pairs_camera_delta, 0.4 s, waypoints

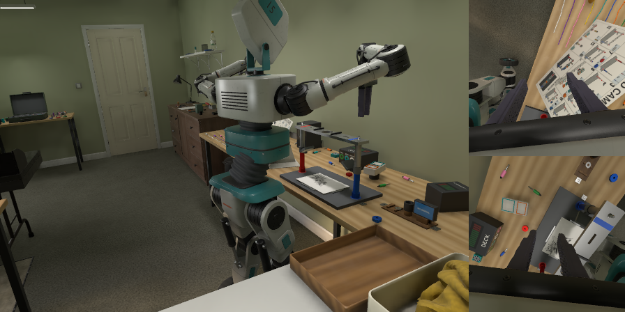R 566 -188 1304, 6 95 30, -72 25 -64, 42. L 107 -297 1763, 7 95 30, 60 -28 75, 78. Base. Camera 576, -7 -95 -29

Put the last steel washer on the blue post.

R: position x=+4 y=-1 z=-4 rotation rx=-0.2 ry=+0.1 rz=+0.0 | L: position x=+0 y=+0 z=+1 rotation rx=-0.4 ry=-0.4 rz=-0.3 | base forward=+0 left=+0 turn_left=+0.0
